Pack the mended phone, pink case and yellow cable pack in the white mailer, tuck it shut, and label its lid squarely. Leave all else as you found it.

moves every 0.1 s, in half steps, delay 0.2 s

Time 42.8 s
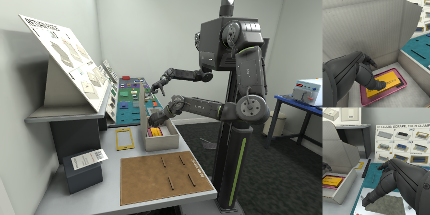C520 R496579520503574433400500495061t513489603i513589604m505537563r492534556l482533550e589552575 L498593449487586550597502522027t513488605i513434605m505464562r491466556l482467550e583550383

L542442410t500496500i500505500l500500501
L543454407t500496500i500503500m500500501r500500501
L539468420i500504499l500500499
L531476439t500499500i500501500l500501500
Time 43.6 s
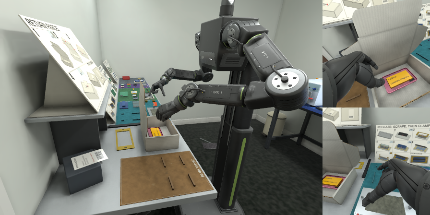C520 R496579520503574433400500495061t513489603i513589604m505537563r492534556l482533550e589552575 L507579429487586550598502522017t513482605i513440605m505464563r492467556l482468550e591526364

hold
hold
B496501496
B485503486
B474504475
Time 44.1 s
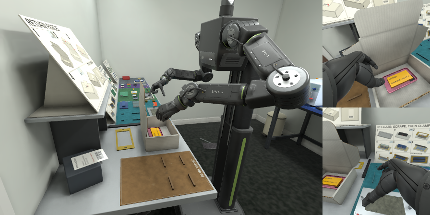C520 R496579520503574433400500496061t513489603i513589604m505537563r492534556l482533550e590552575 L507579429488586550598501522018t513482605i513439605m505464563r492466556l482467550e591526363

B471505473
B480503481
hold
hold
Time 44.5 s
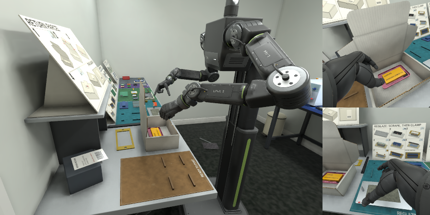C520 R511578526498574433400500502061t513489603i513589604m505537563r492534556l482533550e607552575 L515579435491586551599502515018t513482605i513439605m505464563r492466556l482467550e593526363

hold
hold
hold
hold
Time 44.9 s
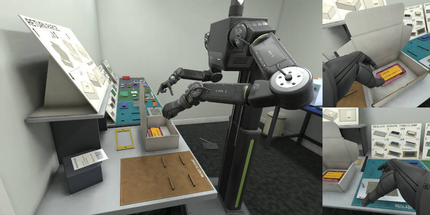C520 R509579526499574433400501503061t513489603i513589604m505537563r492534556l482533550e606552575 L513580435492586551599501515018t513482605i513439605m505464563r492466556l482467550e593526363

hold
hold
hold
hold
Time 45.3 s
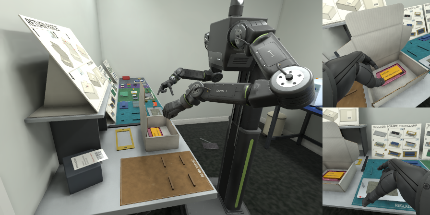C520 R511579526498574433400500503061t513489603i513589604m505537563r492534556l482533550e607552575 L515579435491586551599502515018t513482605i513439605m505464563r492466556l482467550e593526363

hold
hold
R495488487501500504500t500503501i500498501 L502496492502498500500
R485476468503498507500t500508501i500492501 L496496481504494501500
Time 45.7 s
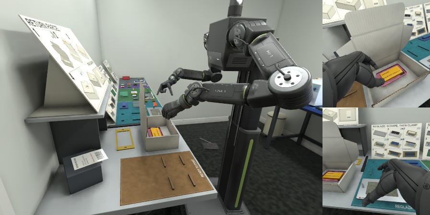C520 R510579526498574433400500503061t513489603i513589604m505537563r492534556l482533550e607552575 L514579435491586551599501515018t513482605i513439605m505464563r492466556l482467550e593526363

R470456442505496513500t500511501i500489501 L490494463506490501500
R458438416508494518500t500512500i500488500 L487492448507486504500
R448422394511492525500t500511500 L484490435509482504500
R446410377512492529500t500512500i500492499 L484488427511480505500
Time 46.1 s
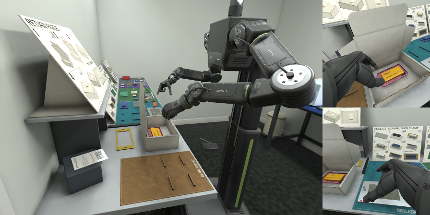C520 R507575521496575435400496501046t513499605i513578606m505537563r492534556l482533550e602556571 L513578431489585552598502518018t513482605i513439605m505464563r492466556l482467550e594523362

R451404366514492530500t500513500i500488500 L483486422513478505500
R456400361513492532500t500505500i500494500m500500499l501500499 L486486419513476505500
R467398357513492532500t501515498i501485499m500500498r500500498l501500498e391522411 L488486419513476505500
R476396355513490532500t499500500i500497500m501500500r500499500l500499500e379506437 L488486417513476505500
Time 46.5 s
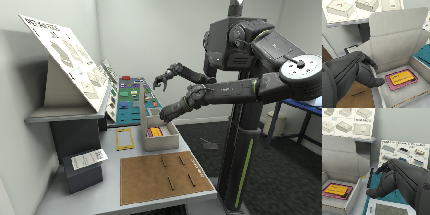C520 R498562501487579440402481496026t513513605i513566605m505537563r492534556l482533550e587563557 L510577420481581556596502529018t513482605i513439605m505464563r492466556l482467550e598516359

R490394356513490534500t500499500r500500501e363488460 L491484416513476505500
R502394359513490534500t499497501m500500501r500500501l500500501e349472471 L489484413513474505500
R505398364513490534500e338454471 L484484416513474505500
R497408370511490531500t500501500e353448450 L474486424511476505500
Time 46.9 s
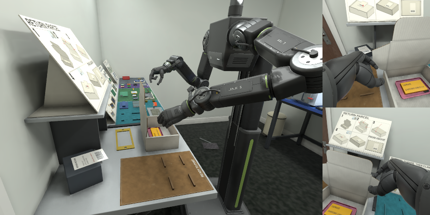C520 R494545478476580445407465489020t513516604i513561605m506536562r492533556l482532550e566563547 L508574406472576559591502542018t513482605i513439605m505464563r492466556l482467550e602511358

R466436388509492525500e385452439 L452488448509482504500
R437466408e416458438 L434492475
R427490434e441466454 L431494495
R434502456e452470475 L441494505
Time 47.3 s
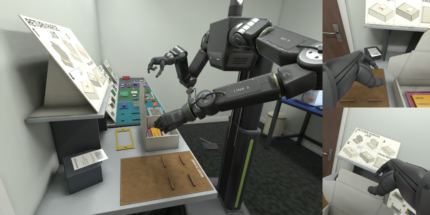C520 R491532457466579449414451483020t512517605i513562605m505536562r492534556l482533550e546556538 L502572395463571560585501552018t513482605i513439605m505464563r492466556l482467550e601511358

R458504478500498502500e467478490 L466496507
R479502491 L484496507
hold
hold
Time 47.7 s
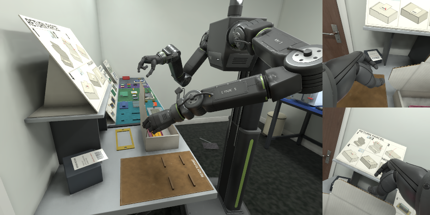C520 R481532449465579449415450481020t512517604i513562605m505536562r492534556l482533550e539552535 L493572395462570560585501553018t513482605i513439605m505464563r492466556l482467550e595513358

hold
hold
hold
hold
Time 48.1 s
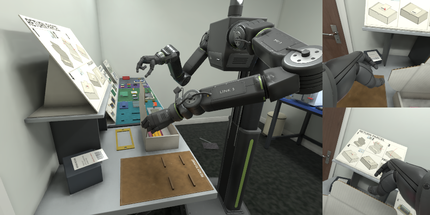C520 R481532449465578449416450481020t512517604i513562605m505536562r492534556l482533550e539551535 L493572395462570560585501553018t513482605i513439605m505464563r492466556l482467550e594513358

R503500505 L505498503
R505498505
L505498505
R503498505
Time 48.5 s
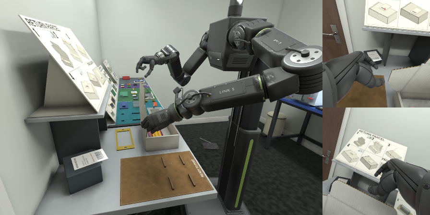C520 R481532449465578449416450481020t512517604i513562605m505536562r492534556l482533550e539551535 L493572395462571560585501553018t513482605i513439605m505464563r492466556l482467550e594513358

hold
hold
hold
R502516502
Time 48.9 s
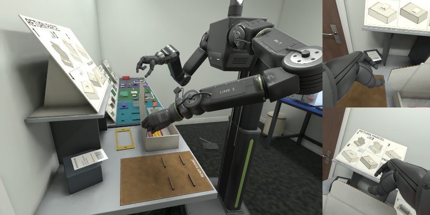C520 R481532450465578449416450481020t512517604i513562605m505536562r492534556l482533550e539552536 L493572395462571560585501553018t513482605i513439605m505464563r492466556l482467550e595513358

R502536502
R502552502
R502560502
R502562502
R502558502t500503500i499498500
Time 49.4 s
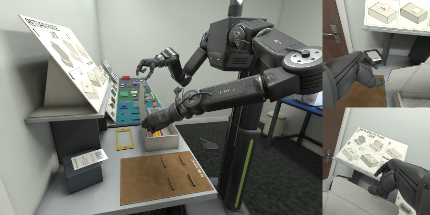C520 R481537450465578449416450481020t512517604i513562605m505536562r492534556l482533550e543554537 L493572395462570560585501553018t513482605i513439605m505464563r492466556l482467550e595513358

R502540500t500505500i499496500
Rt500505500i500495500
R502508502t500505500i500495500
Rt500504500i500495500
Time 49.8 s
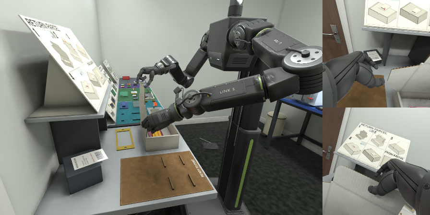C520 R480546450465578449416450481015t513520605i512560605m505536562r492534556l482533550e546556538 L493572395462571560585501553018t513482605i513439605m505464563r492466556l482467550e595513358

Rt500504500i500495500
Rt500504500i501495500
Rt500504500i501495500
Rt500504500i501495500
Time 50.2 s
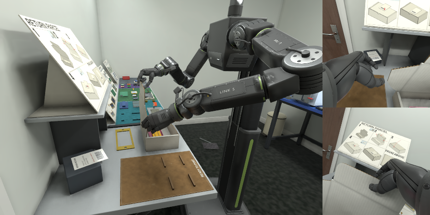C520 R480547450465578449416450481007t513525605i513554605m505536562r492534556l482533550e546556539 L493572395462571560585501553018t513482605i513439605m505464563r492466556l482467550e594513358

Rt500504500i500495500
Rt500505500i500495500
Rt500505500i500495500
Rt500505500i501495500
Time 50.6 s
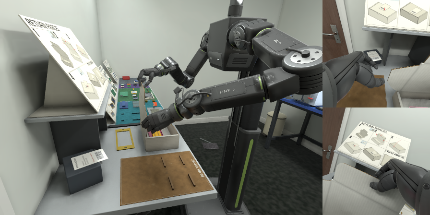C520 R480546450465578449416450481000t513530605i514548606m505536562r492534556l482533550e546556539 L493572395462570560585501553018t513482605i513439605m505464563r492466556l482467550e595513358

Rt500504498i501495498
Rt501508497i502490496m500500498r500500498l500500498
Rt501513494i502487494m500500497 L502498500
R504502501t501515494i502490495r500500497l501500498
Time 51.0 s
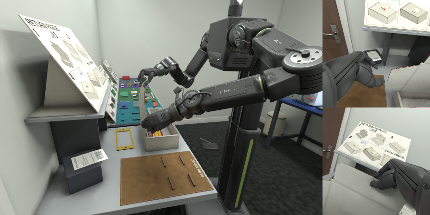C520 R480546450465578449416450481000t513530605i514546606m505536562r492534556l482533550e546556539 L493572395462571560585501553018t513482605i513439605m505464563r492466556l482467550e594513358

R518504504498502508500m500500497l501500498
R533508508496502518500r500500498
R546512513494500527500t500511496m500500497r500500498l500500498e558526526
R554518514492500533500e571530529
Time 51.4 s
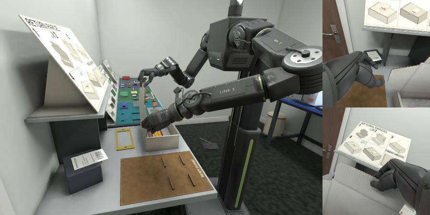C520 R481547450463578449416448482000t514533604i515544605m505537559r492534553l483533547e549557539 L493572395462570560585501553018t513482605i513439605m505464563r492466556l482467550e594513358

R556526515492500535500t500509497i501488495m500500497r500500498l500500498e582530527
R552534514492500535500
R546542513492500535500i501488495m500500498r500500498l500501498
R540548511492500537500t498506498m500501498r500501498
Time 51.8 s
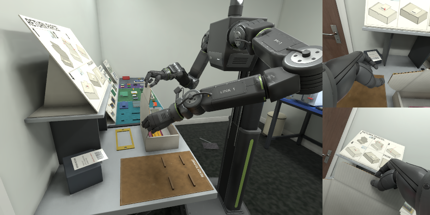C520 R489549452450568446427434484000t514535603i514546605m505537556r492533550l482533545e561562543 L493572395462570560585501553018t513482605i513439605m505464563r492466556l482467550e594513358

R535556510492500535500t499507497
R527566508492500533500e626516459
R517570506495500530500t499506498m500500499r500501499l500501499e599510461
R510570502496498526500e536502494 L495500503
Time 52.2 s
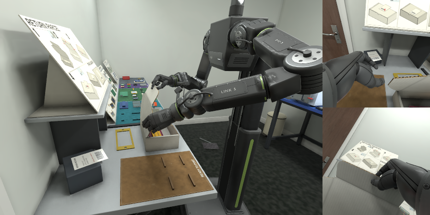C520 R496553453437553443442419489000t515538602i513548606m505538553r492535548l482534544e579566542 L494572395461570560585501553018t513482605i513439605m505464563r492466556l482467550e594513358

R506564499496498526500e471496530
R504558501495498530500t500508497r500501499e423490548
R498554502492498535500i502488496e409488539
R492552500492496537500t502509496
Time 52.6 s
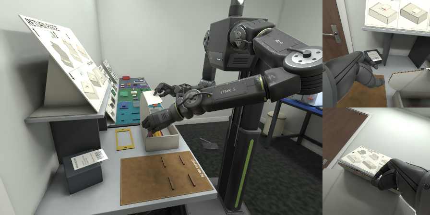C520 R497562453429541443455411491000t513535604i513548605m505538553r492535548l482535543e580566543 L493572395462570560585501553018t513482605i513439605m505464563r492466556l482467550e594513358

R486550499492496535500
R482544498495498532500t504510496i503484494
R488528499497498520500
R500502500502498502500
